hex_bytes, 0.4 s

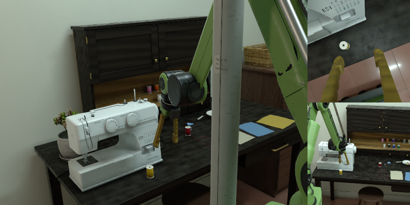R 21 488 1079, -13 95 27, 91 0 42, 64. Camera 649, -2 30 96, 100 5 0

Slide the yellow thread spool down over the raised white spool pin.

819674ABB8C188B5F3555
